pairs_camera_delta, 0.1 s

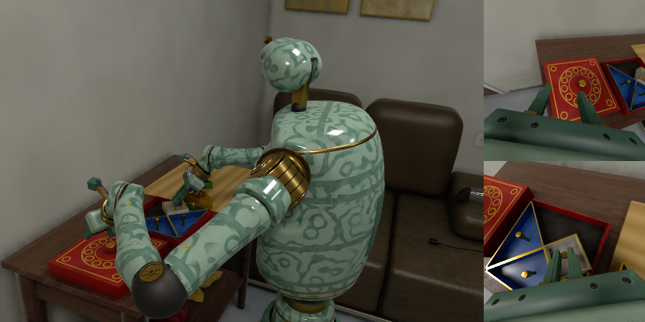R -235 140 1485, -66 74 13, -25 -38 89, 13. L -368 180 1073, -53 45 72, 72 -21 67, 50. Base. Camera 1529, 6 -93 -37

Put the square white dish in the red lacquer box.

R: position x=+0 y=+11 z=+5 grip=-13 | L: position x=+0 y=+0 z=+0
